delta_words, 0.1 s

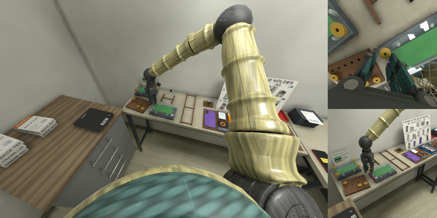R -91 595 671, 1 100 0, 41 0 -91, 31. Base. Head -19 46. Camera 665, 0 72 69, 100 0 0

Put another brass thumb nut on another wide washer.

R left 3 up 10 away 1 tipaway 0 B500500500 E501500
